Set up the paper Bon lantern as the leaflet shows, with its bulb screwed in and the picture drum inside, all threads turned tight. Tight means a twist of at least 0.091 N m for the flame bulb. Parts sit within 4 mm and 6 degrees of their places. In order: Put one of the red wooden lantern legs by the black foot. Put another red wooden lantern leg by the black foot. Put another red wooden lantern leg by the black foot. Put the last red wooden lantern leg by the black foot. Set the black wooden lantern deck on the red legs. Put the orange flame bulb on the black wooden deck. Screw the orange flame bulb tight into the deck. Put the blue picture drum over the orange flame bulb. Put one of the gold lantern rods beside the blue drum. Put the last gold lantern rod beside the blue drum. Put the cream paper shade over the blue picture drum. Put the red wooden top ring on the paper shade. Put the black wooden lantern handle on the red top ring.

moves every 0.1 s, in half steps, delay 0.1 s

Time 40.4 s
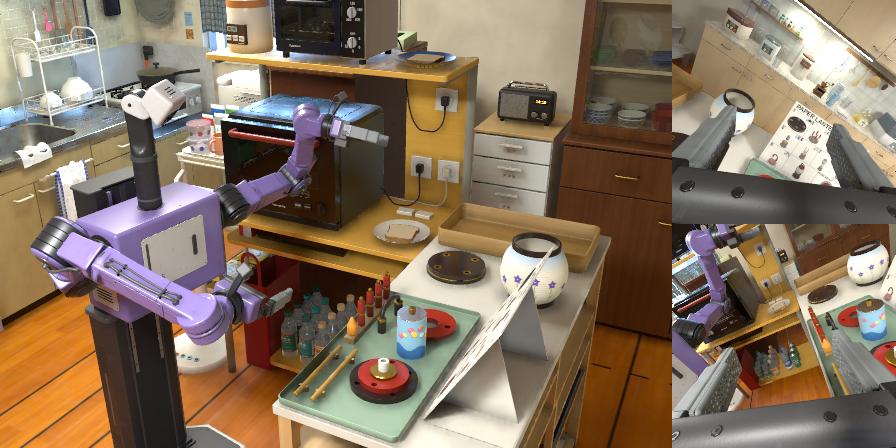C524 R462680574546515587584524452094e364649561 L528642697592515463471462412094e462695772

hold
R500496500 L500496500
R500486500e500486500 L500486500e500486500
R500472500e500472500 L500472500e500472500
R499458501e500456500 L500458500e500458500
R499446501e499450501 L499446501e501448499
R500438500e499448501 L499438501e506442497
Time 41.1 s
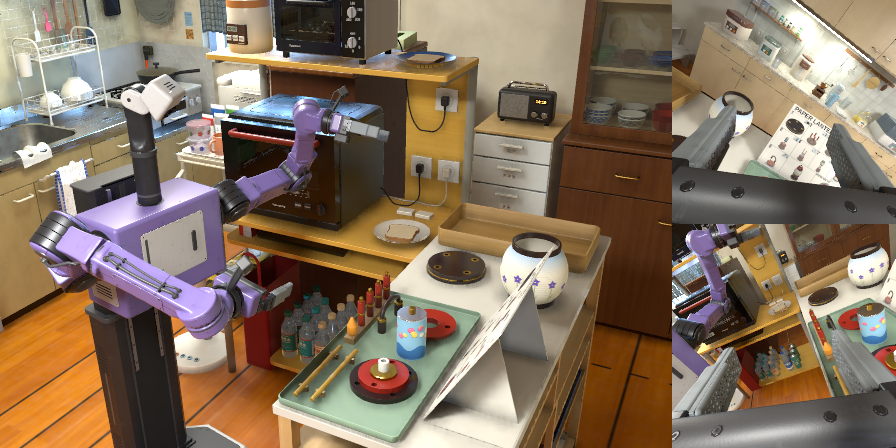C524 R462675574546515588584524452094e364645561 L528637697592515463471462412094e462691772

R500440500e499450501 L499442499e503444497
R499450499e500452500 L499450499e501452499
R499456499e500452500 L500456500e499454501
R500454500e500452500 L500452500e499454501
R500452500e500452500 L500452500e500452500
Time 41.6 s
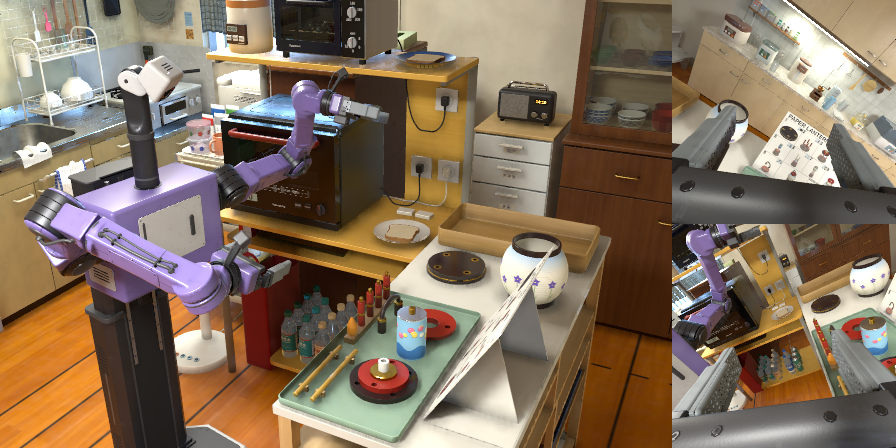C524 R462663574546515587584524452094e363633561 L528625697592515463471462412094e463679771

R500452500e500452500 L500450500e500452500
R500454500e500452500 L500452500e500452500
R500452500e500452500 L500454500e500452500
R500452500e500452500 L499454499e500454500
R500450500e500452500 L499452501e500452500
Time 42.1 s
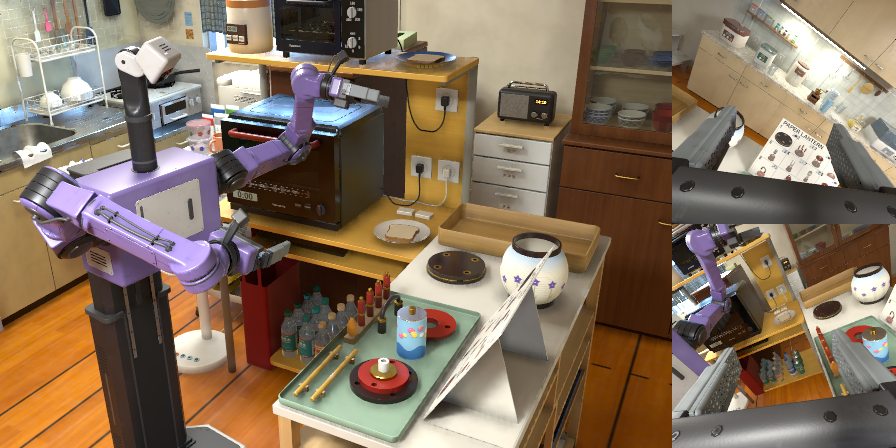C524 R462652574546515587584524452094e364622561 L528614697592515463471462412094e463668771

R500454500e500452500 L500452500e499452501
R500460500e501454499 L500460500e496456502
R500474500e501462499 L500472500e494468503
hold
L500496500
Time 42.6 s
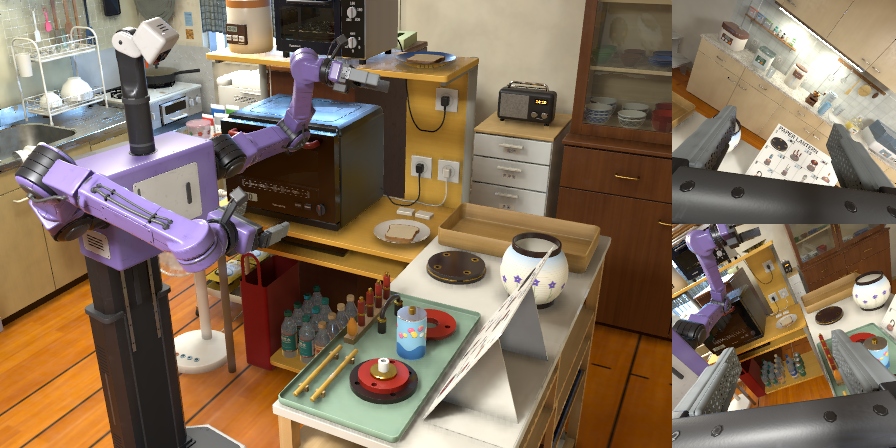C524 R462642574546515587584524452094e364612561 L528605697592515463471462412094e462658772

R500498500
hold
hold
hold
B502500502
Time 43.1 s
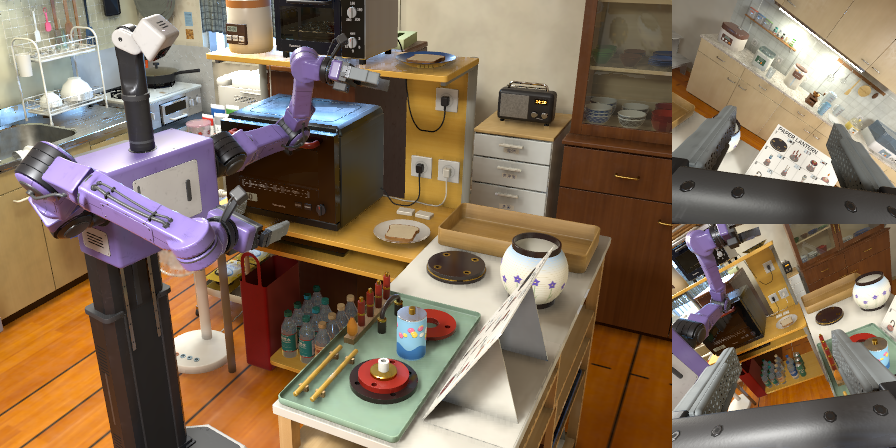C524 R462642574546515587584524452094e364611561 L528604697592515463471462412094e462657772

B513500509
B528501521
L510504495 B540501530
R517508494 B543501532
B536501526
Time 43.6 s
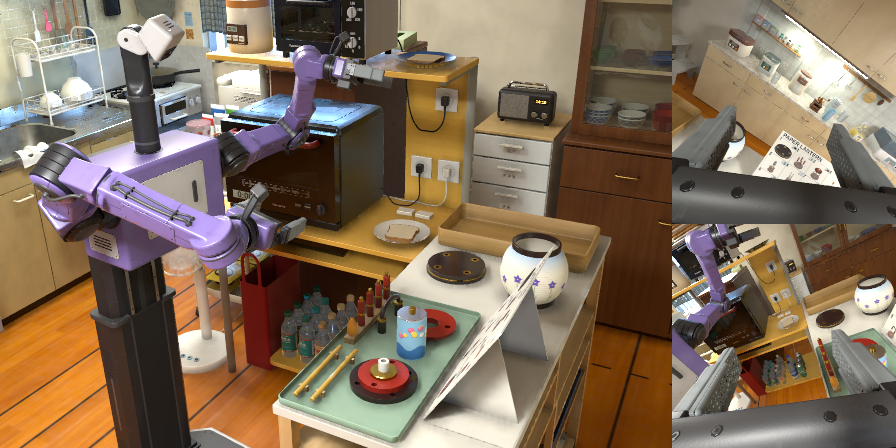C524 R474641574541515590587524456094e378611555 L533603700594514468475462411094e465657771

L497498503 B521500516
L482492508
hold
hold
R497500497
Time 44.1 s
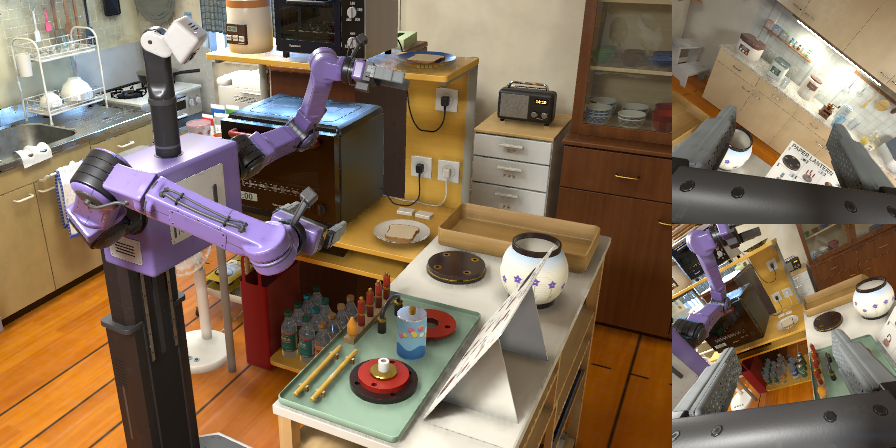C524 R488642573537516592589524461094e392611550 L542604702595515473480462410094e468657770

hold
hold
hold
hold
hold
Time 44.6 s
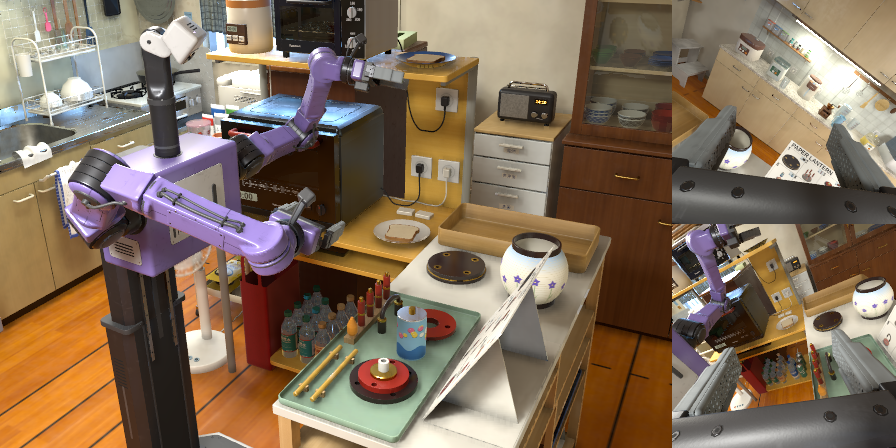C524 R489642572537515592588525460094e391611550 L542604701595515473480462410094e468657770

hold
hold
L501518493503504503460
L494534489507506507460
L486562482515512511460
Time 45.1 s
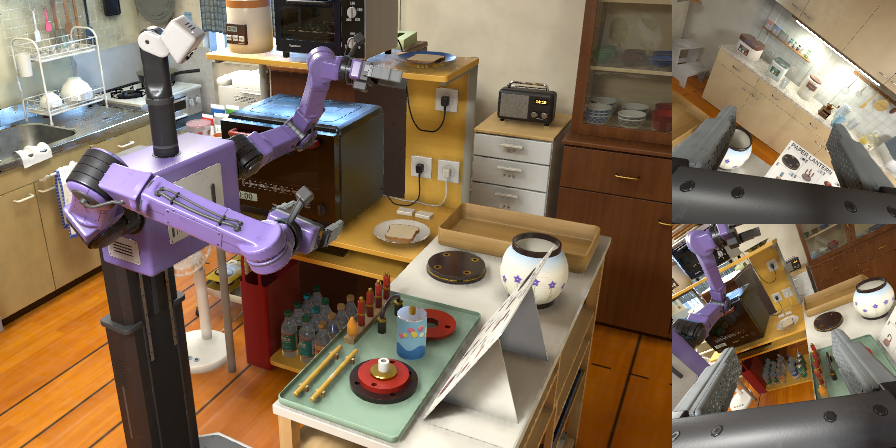C524 R488642573537515592589524460094e391611550 L541604702595515473480462410094e468658770

L483584474519516515482
L484608467524522519500
L484620461527524521500
L481628461530526524500
L478628461530526524500
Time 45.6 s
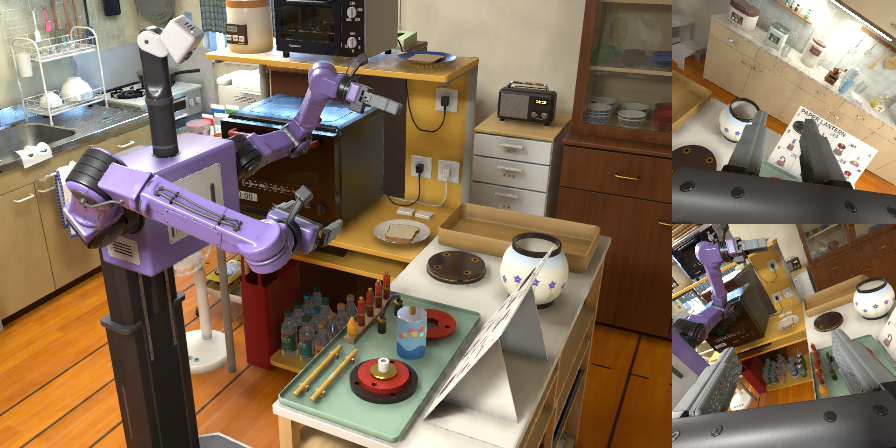C524 R488642573537515592589524460094e391611550 L538624695588531464471474408036e463664772

L477628463528526526500
L477626463527526524500
L477628463527526524500
L477628463530526524500
L477626463530526524500
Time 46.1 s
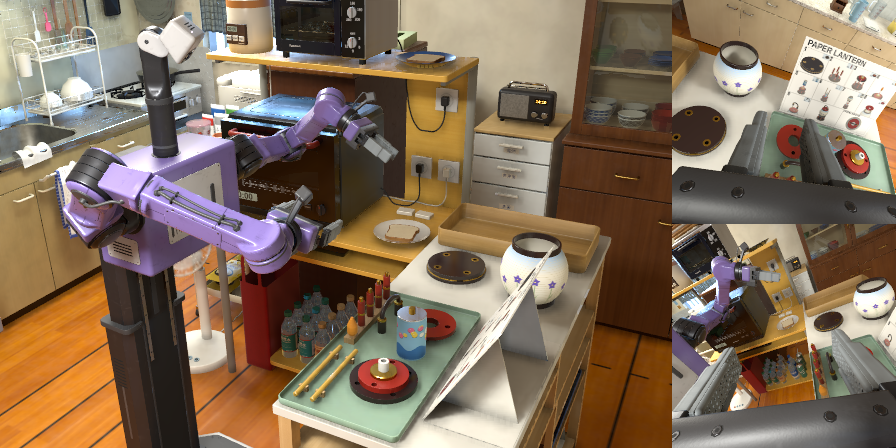C524 R488642573537515592589524460094e391611550 L534651687574552457458486411036e459668773

L476626464530526524500
L476626467528526523500
L477626469527524521500
L479626473525522520500
L482626475521520519500
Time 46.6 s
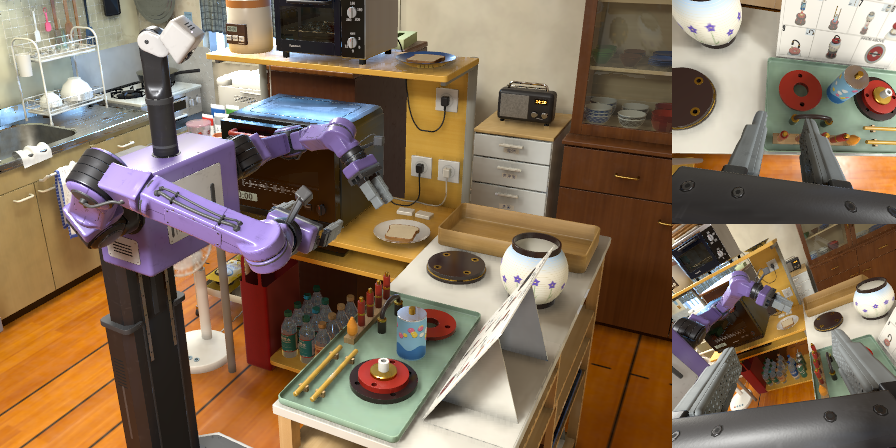C524 R488642573537515592589524460094e391611550 L529680679553574459442497419036e462665772

L485622481516516515500
L488612486510512509500
L493596493507506507500
L496578496
L499556499501502501500
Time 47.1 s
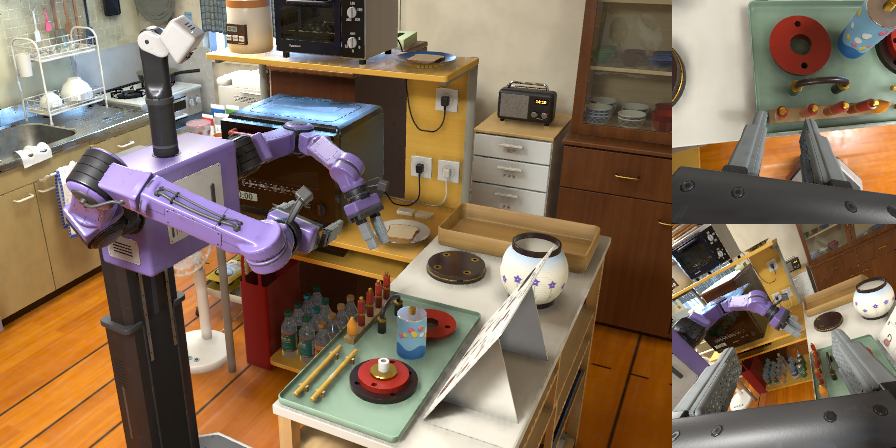C524 R488642573537515592589524460094e391611550 L525708674538585464431500427036e468661770

L499538499
L499520501
hold
hold
hold
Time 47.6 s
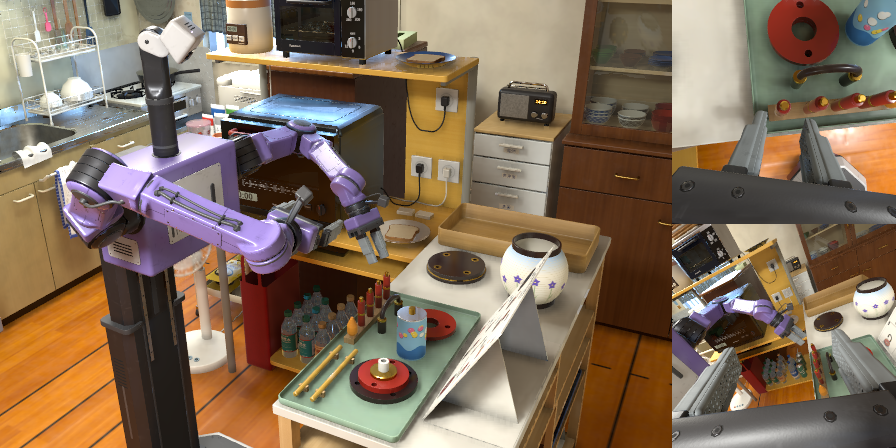C524 R488642573537515592589524460094e391611550 L525719674537586464431500428036e469661769

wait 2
L505512494
L511526488
L518544484
L520552481
L522556479501498499500
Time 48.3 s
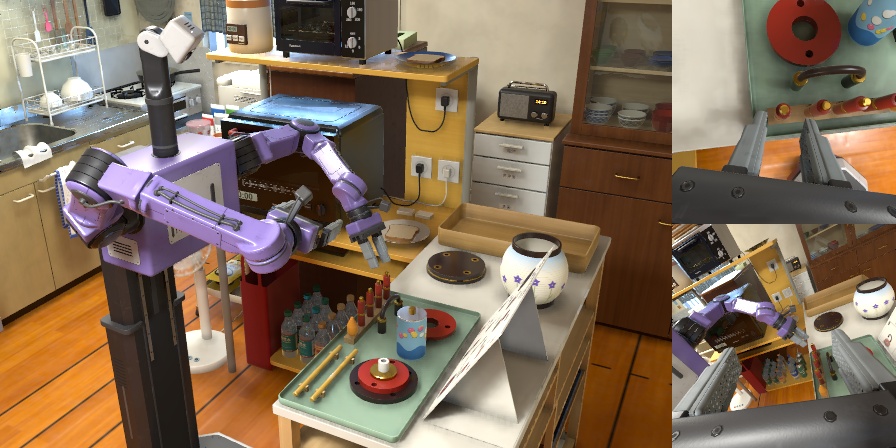C524 R488642573537515592589524460094e391611550 L526723673537586464431500428036e472659767

L520552481
L516540485
L511528488
L505514494
L501506499
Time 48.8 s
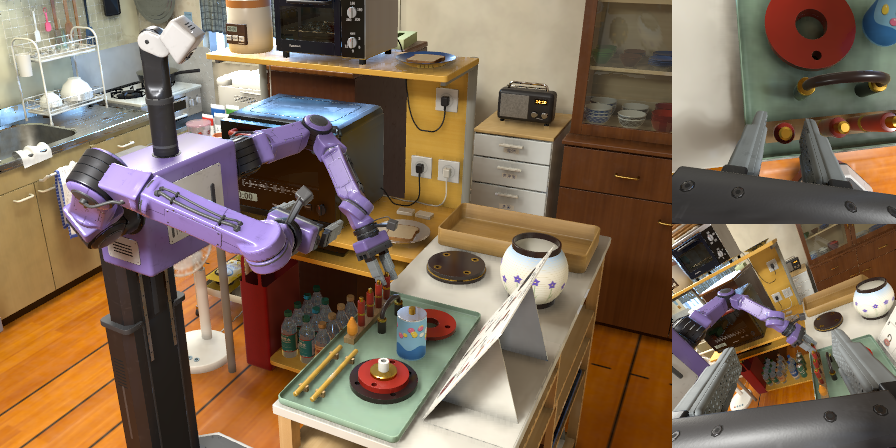C524 R488642573537515592589524460094e391611550 L531733669538586465431501427036e481655760

hold
hold
L500500500500500500464
hold
hold
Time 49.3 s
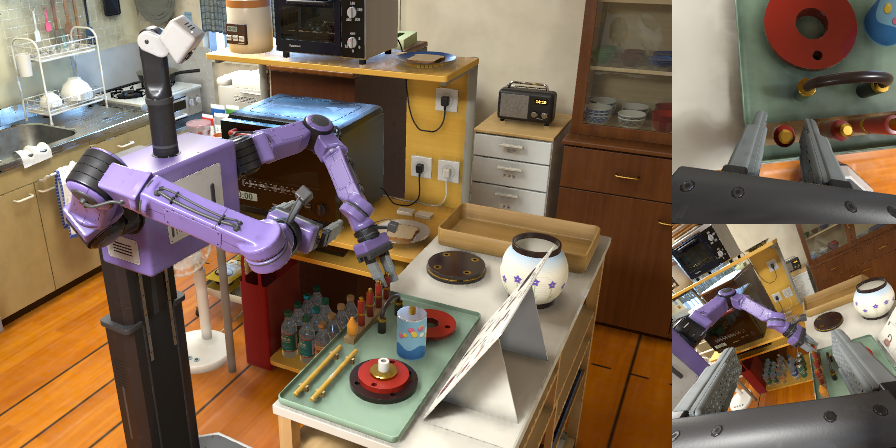C524 R488642573537515592589524460094e391611550 L531734668538586465431501427032e482655760

hold
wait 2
L500482500
L504468504
L526458519500492500500
L551462539500484500500
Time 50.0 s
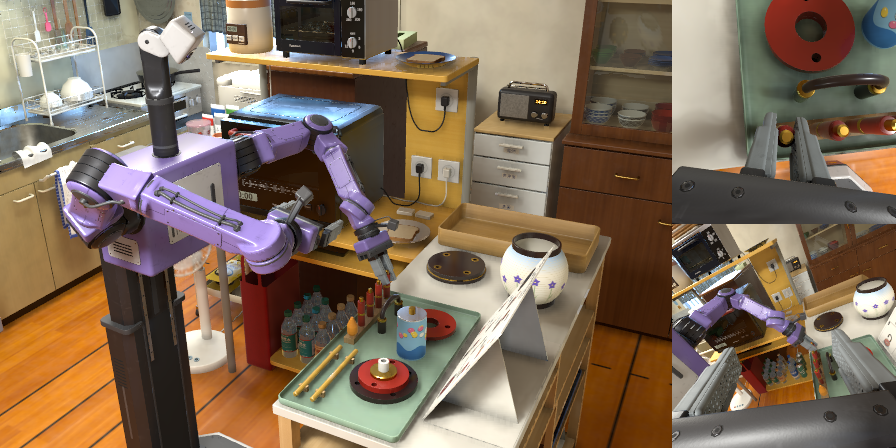C524 R488642573537515592589524460094e391611550 L531731668538586465431501427018e481655761

L580474561500474500500
L597484574500468500500
L606492583500466500500
L609494582500466500500
L608494584501466499500
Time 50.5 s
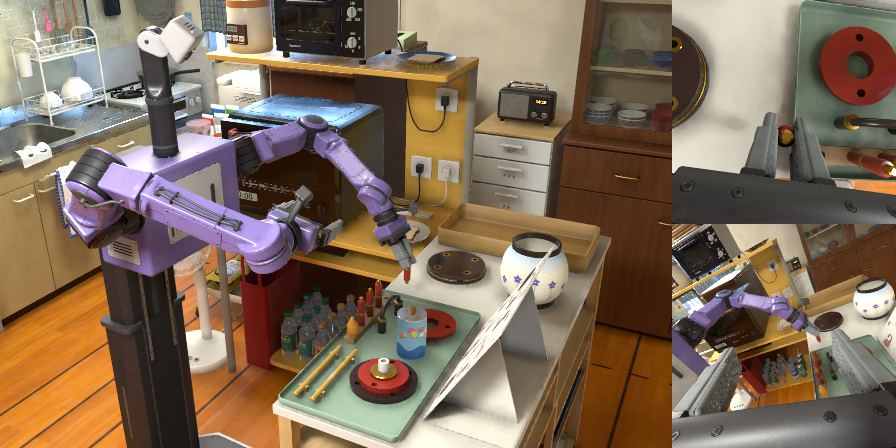C524 R488642573537515592589524460094e391611550 L548726682543586472446500416018e478655763

L606494583501464499500
L606494583501464499500
L606494583500466500500e530490473
L606494583500466500500
L605494584501466499500
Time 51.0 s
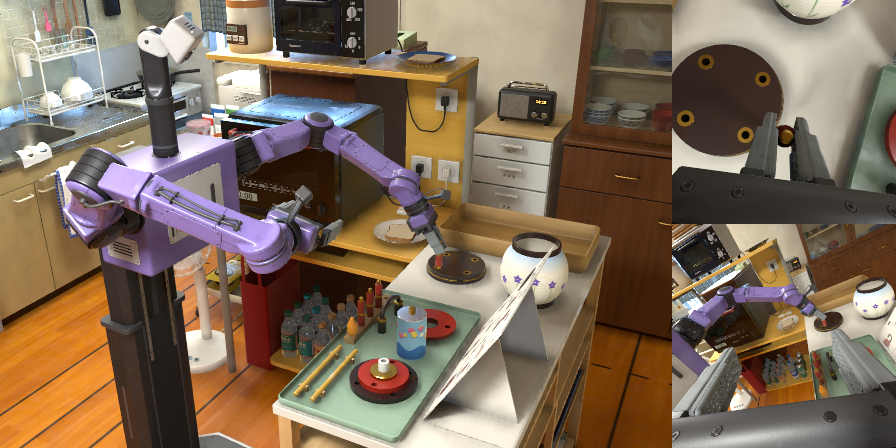C524 R488642573537515592589524460094e391611550 L573725701549586485471500404018e483652758

L602494578501466499500
L594494575501468499500
L581500563501472499500
L565506551501478499500
L541514532501486499500
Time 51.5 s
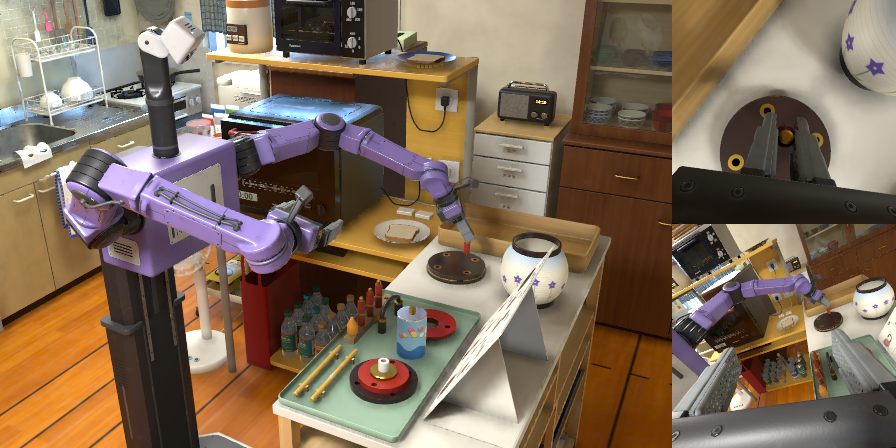C524 R488642573537515592589524460094e391611550 L595724719551586498496500400018e492651747

L522520517
L507516507
hold
L499502499
hold
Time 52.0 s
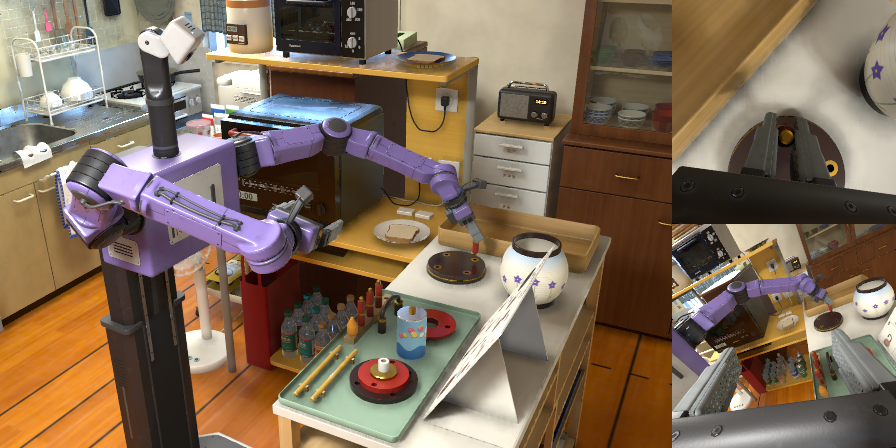C524 R488642573537515592589524460094e391611550 L601727723551586501502500400018e495653742

hold
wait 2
L499502499
L500506497
L501510496
L501512496
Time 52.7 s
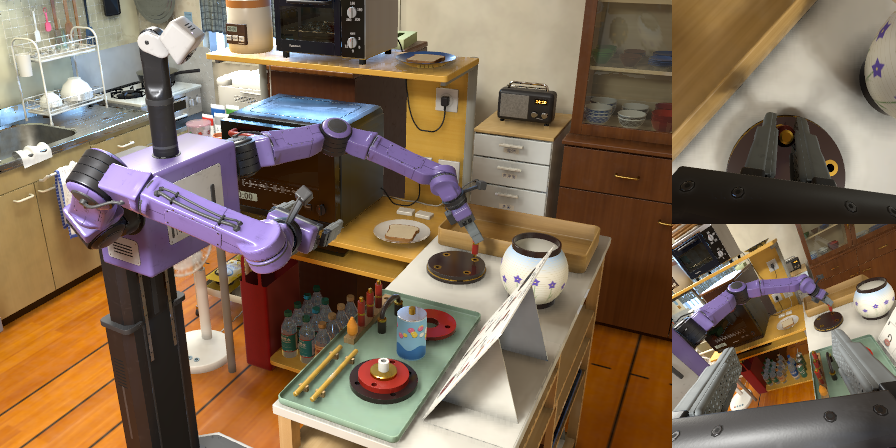C524 R488642573537515592589524460094e391611550 L601728723551586501502500400018e496653742

L500512497
L500512500
L500512500
L500512500
L500512500
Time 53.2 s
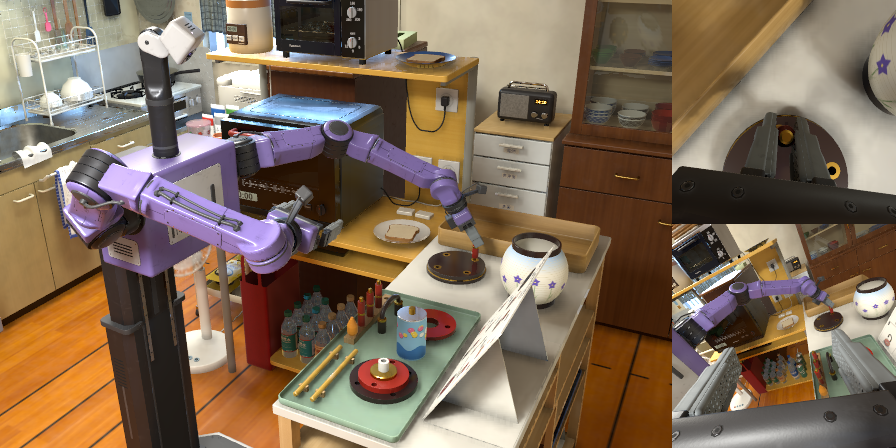C524 R488642573537515592589524460094e391611550 L601731722551586501502500400018e496654740

L500512500
L499510499
hold
hold
hold
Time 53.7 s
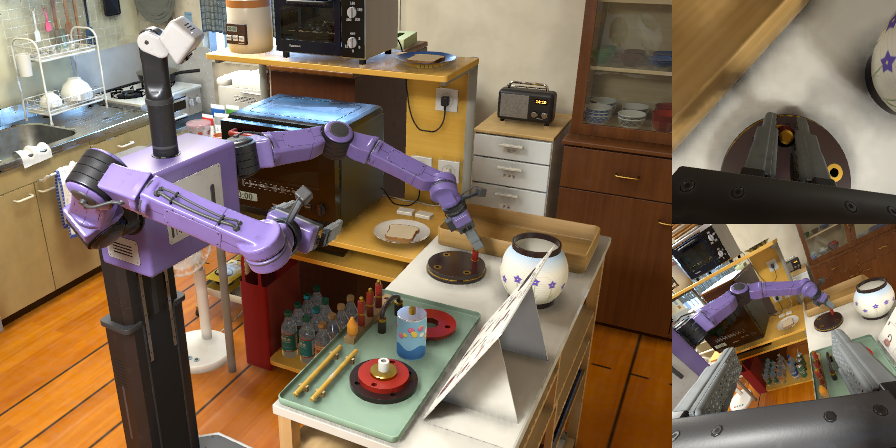C524 R488642573537515592589524460094e391611550 L601733722552586501502500400018e497655740

L500502500501500501516
hold
L500502500
hold
L499496501
L500484500
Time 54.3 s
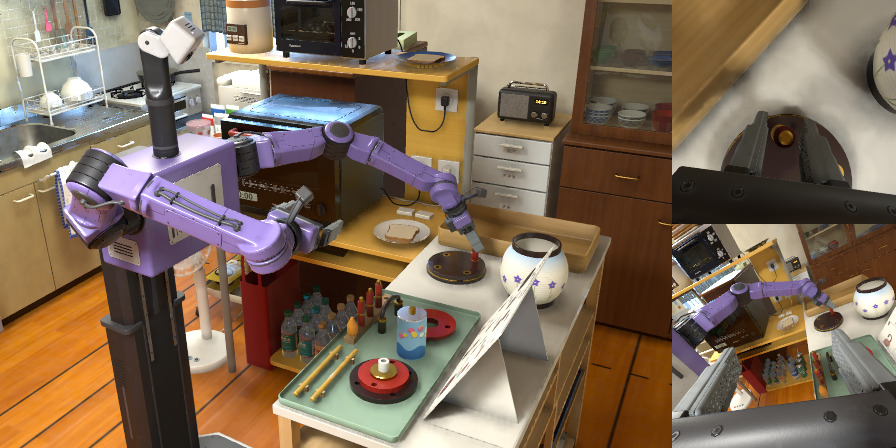C524 R488642573537515592589524460094e391611550 L601733722551586502502501400034e497655739

L500466500
L499440499
L493420496500502500503
L468428476499508501500
L437452454500516503500
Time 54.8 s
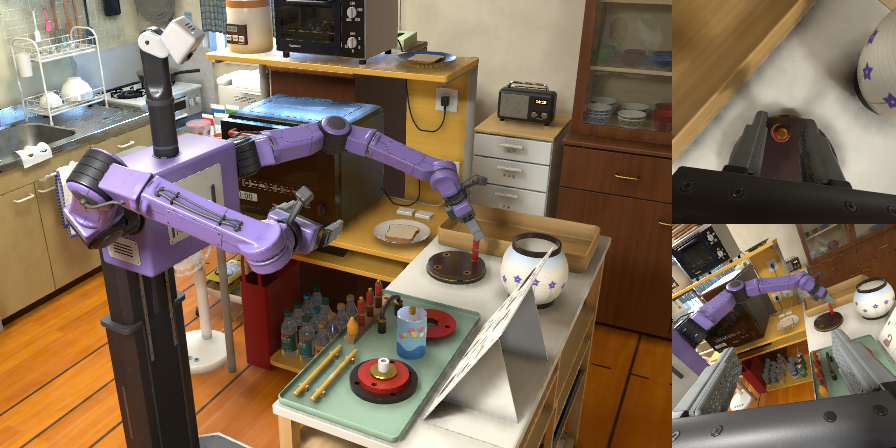C524 R488642573537515592589524460094e391611550 L601724722551586502502501400035e495651742

L412480434502524504500
L400496426502528504500
L396506422502530504500
L396508422500530506500
L396508422500530506500
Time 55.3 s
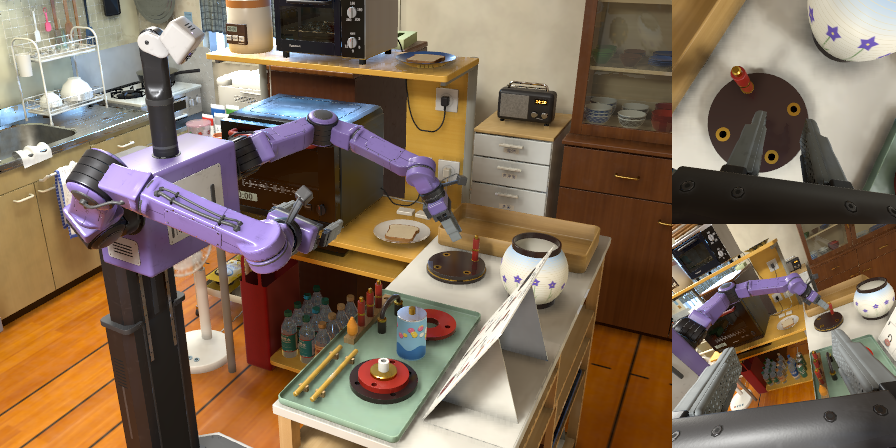C524 R488642573537515592589524460094e391611550 L580718707549587493482502402037e486650755

L396506422500530506500
L394506420502530504500
L393506422502530504500
L393508422500530506500
L394506423500530506500
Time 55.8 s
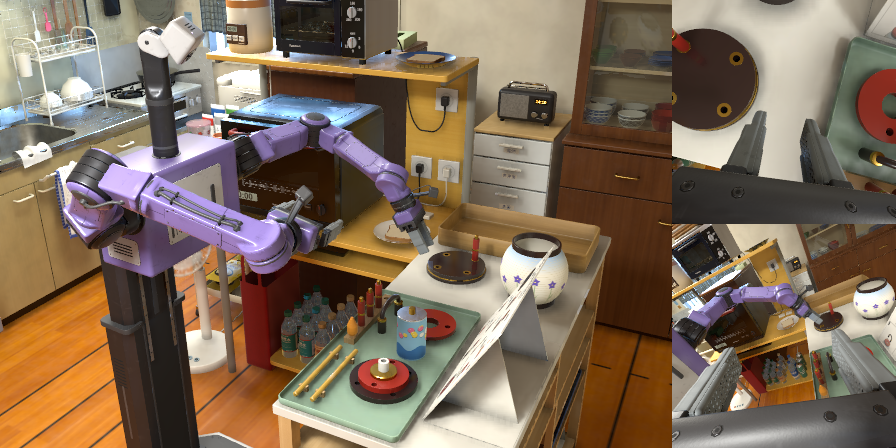C524 R488642573537515592589524460094e391611550 L556719689544588483460502408037e480653761

L394506423500528506500
L394506423500528506500
L399506427502528504500
L405506433502526504500
L418506442502522504500
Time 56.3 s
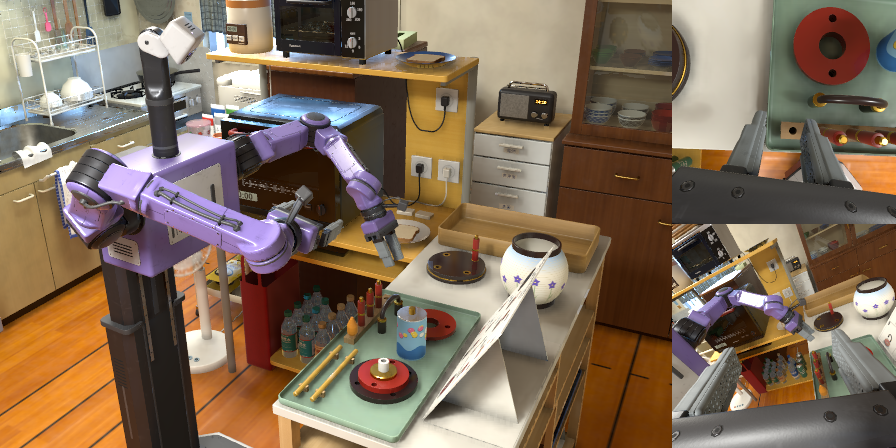C524 R488642573537515592589524460094e391611550 L533720672536590475441502419037e480653761

L434504451500518506500
L453504466500514503500
L468502476500510503500e511500491
hold
L493500496
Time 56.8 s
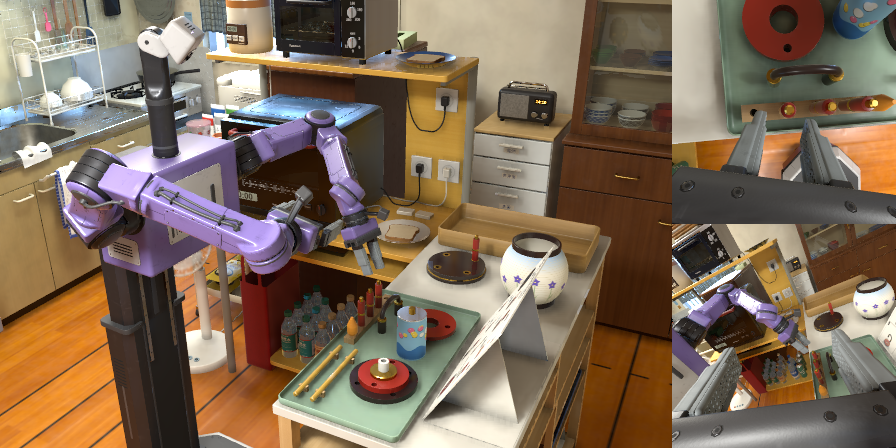C524 R488642573537515592589524460094e391611550 L521721662531591472432501427037e484650757

hold
hold
L503510497
L507522493
L512538487499502499500
L516546482
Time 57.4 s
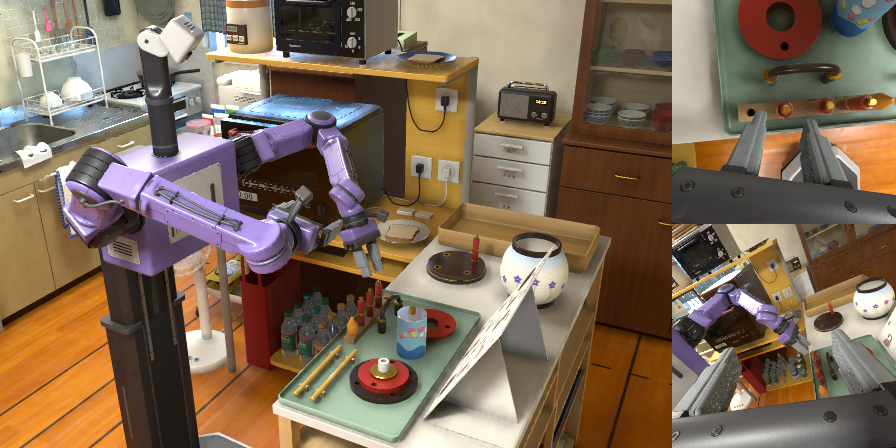C524 R488642573537515592589524460094e391611550 L521723662530591472432500427037e485651756

L518548484
L515544487
L512534489
L508522491
L504512496
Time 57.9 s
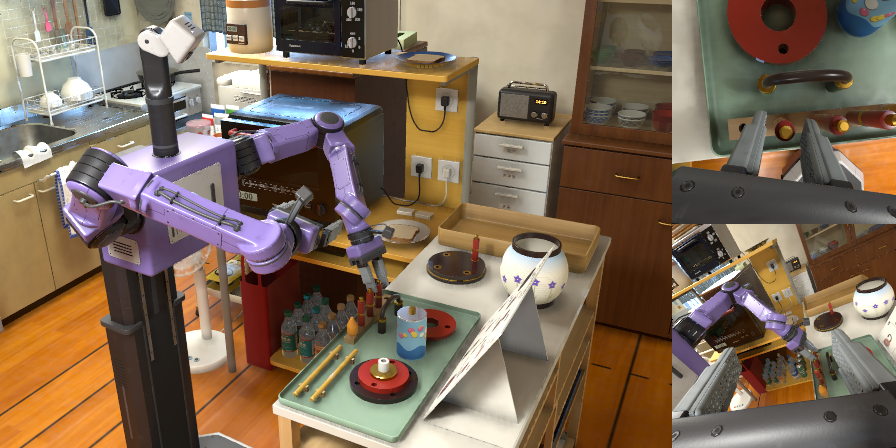C524 R488642573537515592589524460094e391611550 L524733658531591471431500428037e490650750

hold
L499500501499500501500
hold
L500498500500500500463
hold
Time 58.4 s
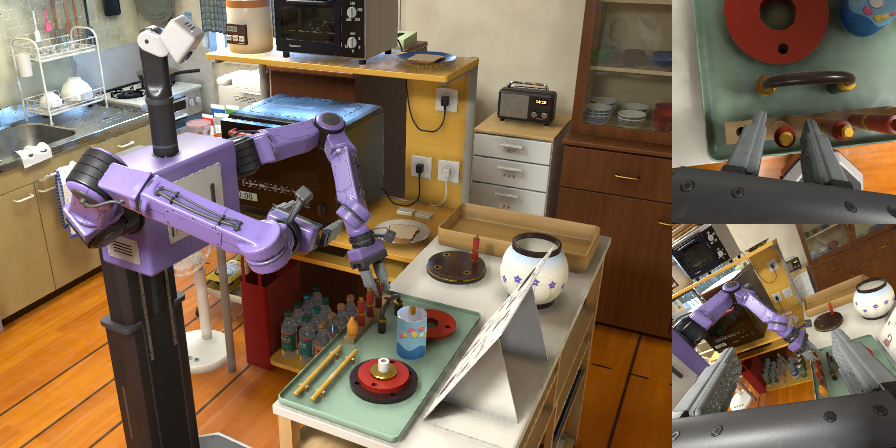C524 R488642573537515592589524460094e391611550 L525734658530591471431500428037e491650749

hold
hold
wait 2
L500486500
L502470504
L517460520500494500500
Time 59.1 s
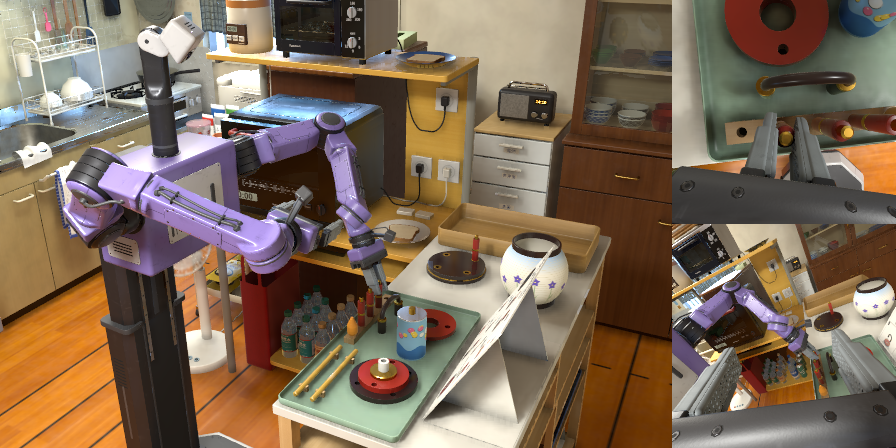C524 R488642573537515592589524460094e391611550 L525734658531591471431500428018e491650749

L532460542500486500500
L553472570500478500500
L568484589500472500500
L576494598500470500500
L579496601500470500500
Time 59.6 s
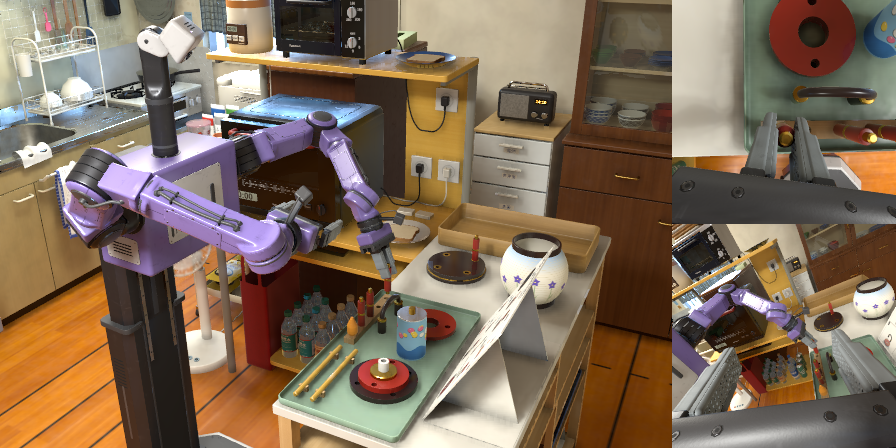C524 R488642573537515592589524460094e391611550 L533726669534591474440500420018e484652757

L576496601500470500500
L576494601500468500500
L576494601501468499500
L576496601501468499500
L577496600501468499500
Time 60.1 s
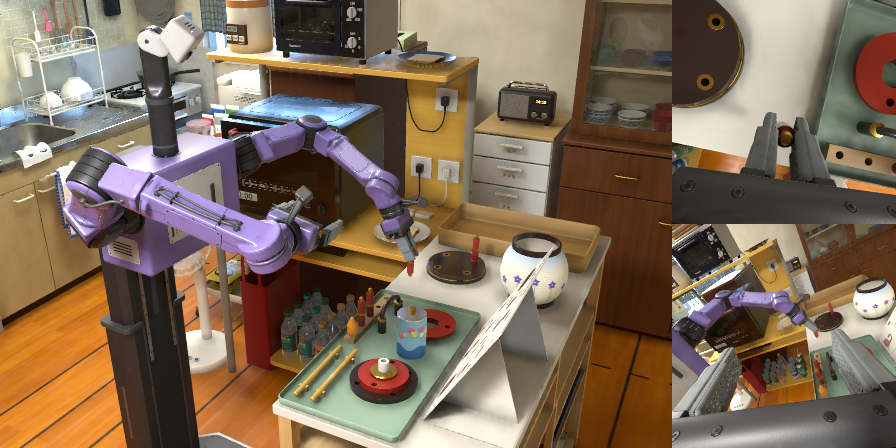C524 R488642573537515592589524460094e391611550 L551725692538591483461499408018e477656764

L577494600500468500500
L577494600501470499500
L574494600501470499500
L571494594501470499500
L565496589501472499500
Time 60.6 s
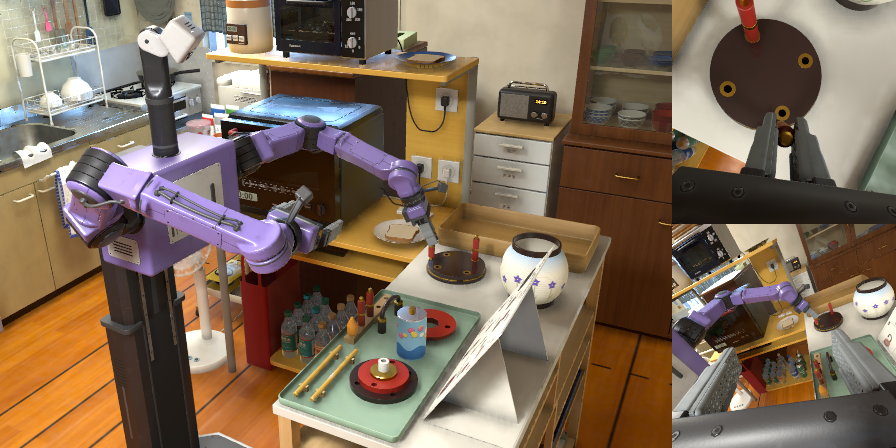C524 R488642573537515592589524460094e391611550 L568724715542591493484499401018e477656764

L555500574501478499500
L543508557501482499500
L527514535500488500500
L514520518
L503516506
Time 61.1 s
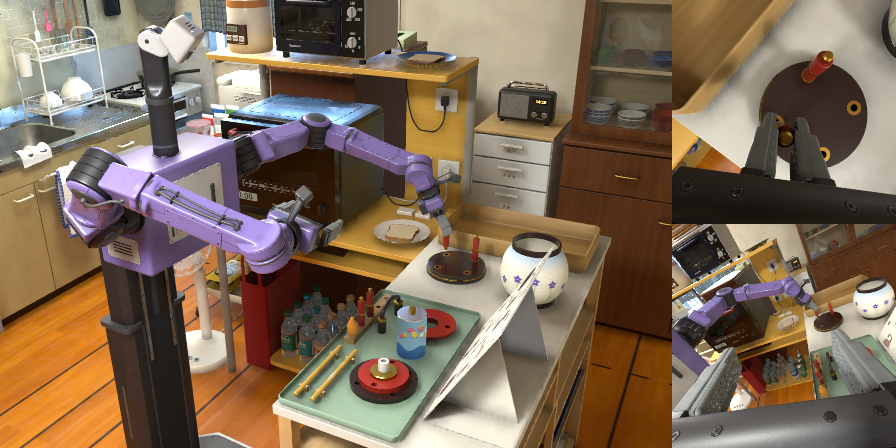C524 R488642573537516592589524460094e391611550 L580725731542591500501499400018e481653760

hold
hold
hold
hold
L500502500
L501506499503500500500
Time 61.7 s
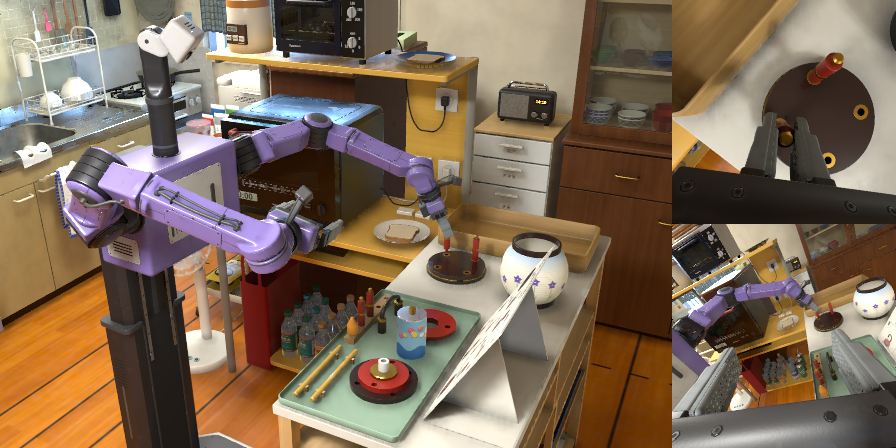C524 R488642573537515592589524460094e391611550 L580727732542591500502499400018e482653760

L501510499
L501512499
L500512500
L499512501
L499512501
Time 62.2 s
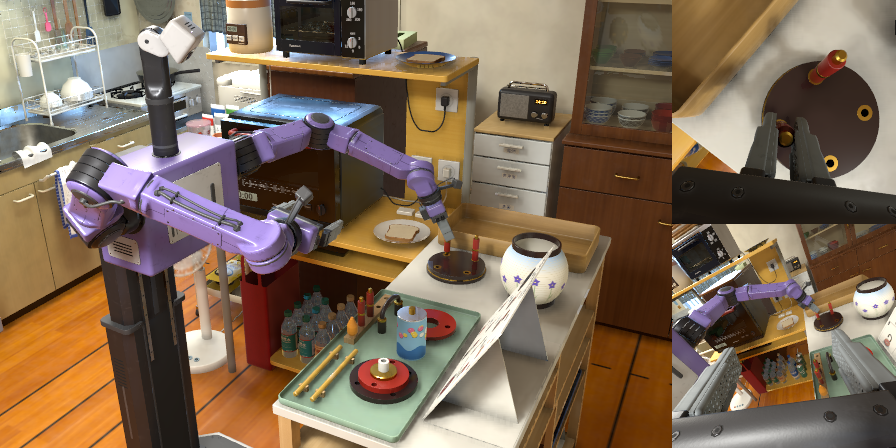C524 R488642573537515592589524460094e391611550 L580730731542591501502501400018e483653759

L499512501
L500512500
L500512500
hold
L499504499
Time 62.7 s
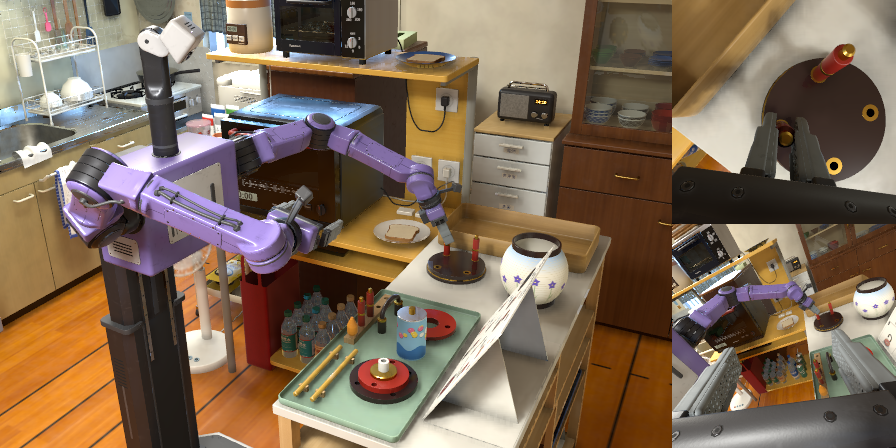C524 R488642573537515592589524460094e391611550 L580733732542591501502501400018e483653758

hold
hold
L500502500
hold
L500502500499500501516
hold
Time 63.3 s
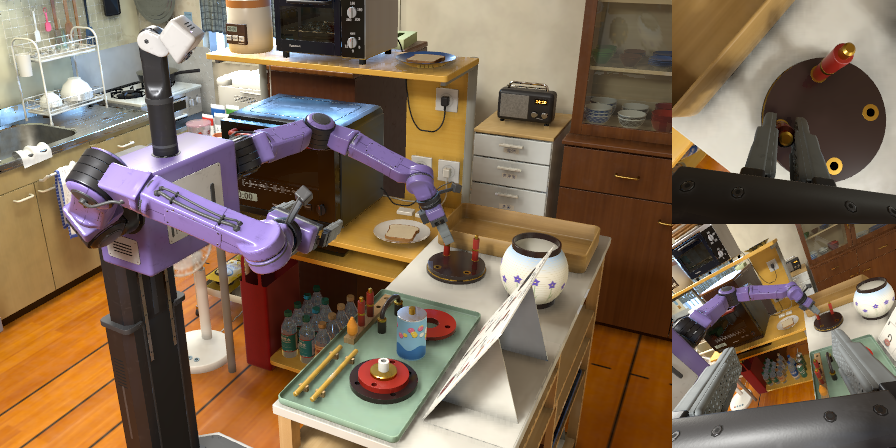C524 R488642573537515592589524460094e391611550 L580733731543590501502501400020e483653758

L500500500500500500500
hold
L500490500
L500476500
L500450500
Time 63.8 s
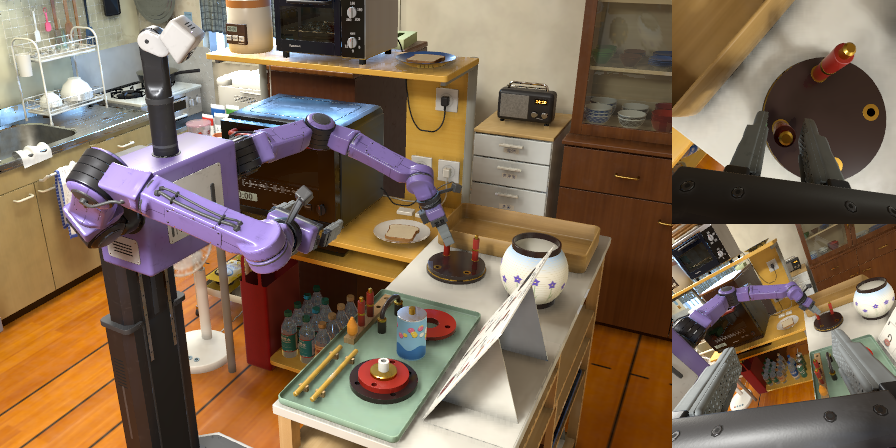C524 R488642573537515592589524460094e391611550 L580732732542591501502500400034e483653758

L499426499
L483422480500506500503
L456442447500514500500
L434472418501522501500
L420492403501526501500
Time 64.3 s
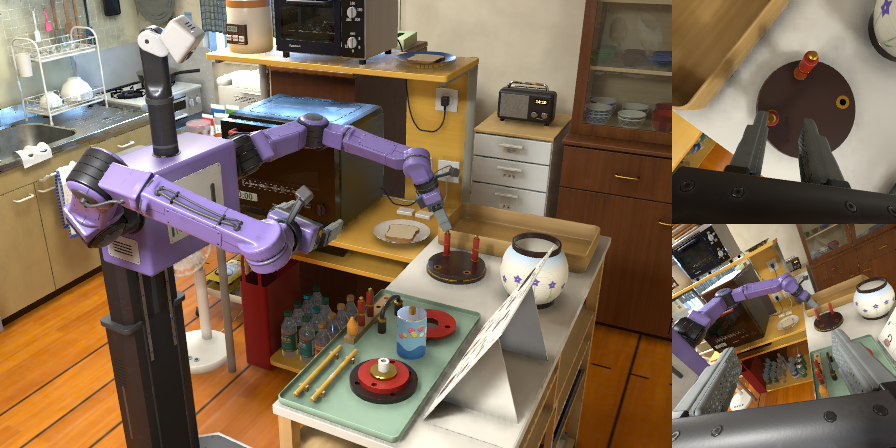C524 R488642573537515592589524460094e391611550 L576718726543590499497500400034e479654762

L417502398500528503500
L416506397499530501500
L416506397499530501500
L414506398499530501500
L413506397499528501500
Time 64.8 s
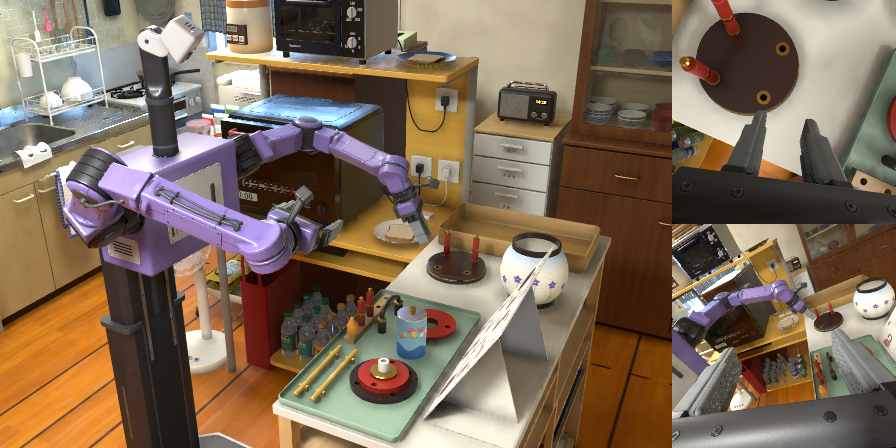C524 R488642573537515592589524460094e391611550 L559718705541591491477501403037e474657766

L413506397499528501500
L414506395499528501500
L414506398499530501500
L413506397499530501500
L413506397499530501500e541476464
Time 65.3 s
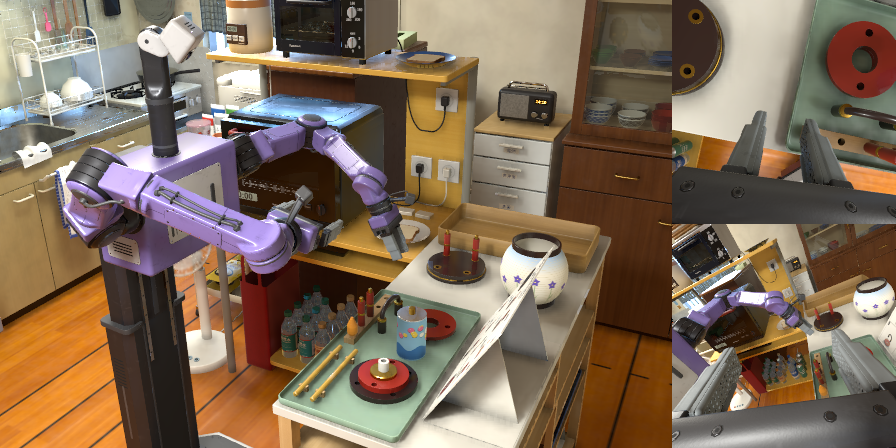C524 R488642573537515592589524460094e391611550 L538719680538591481454501411037e477655763

L416506399500528503500e546474455
L419506405499528501500
L428504413499524501500
L437504427499522501500
L452502443500516500500
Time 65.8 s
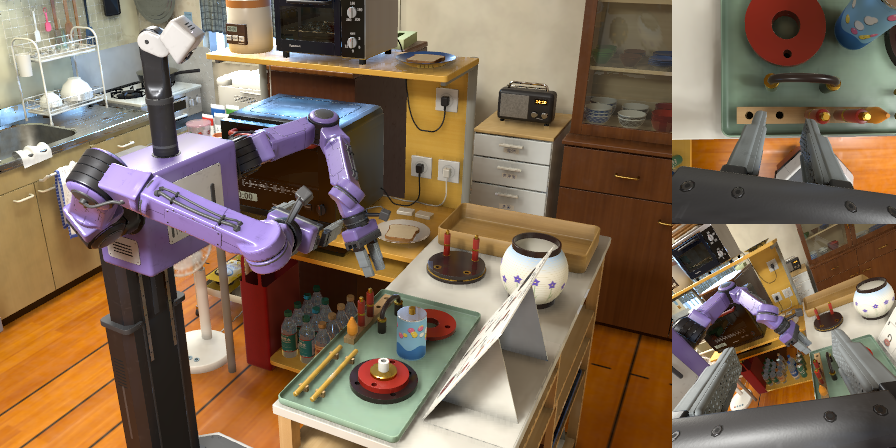C524 R488642573537515592589524460094e391611550 L520721658532591474437500423037e487649754

L465502461500512500500
L479502478
L490500491499504501500
L497500497
hold
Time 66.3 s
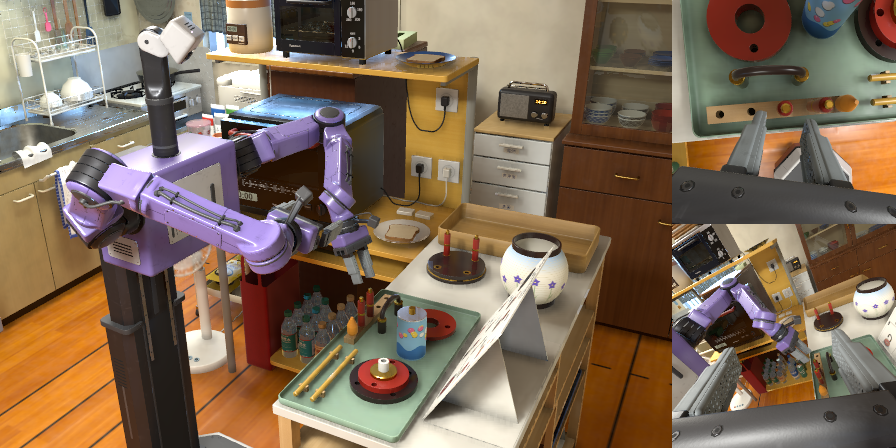C524 R488642573537515592589524460094e391611550 L514721651530591472431500427037e492646747

hold
hold
L504510496
L507522493
L514536488
L516546485499500499500
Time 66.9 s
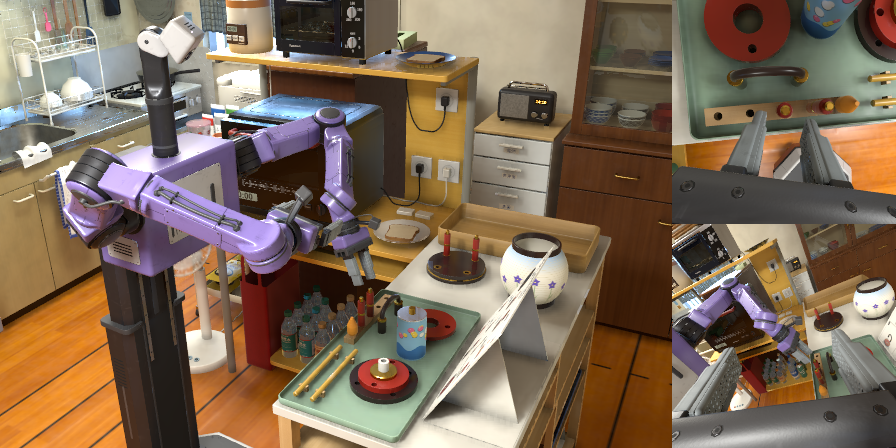C524 R488642573537515592589524460094e391611550 L515723651530591471431500428037e492646746

L518548484
L513544485
L511534488
L507524493
L504512496
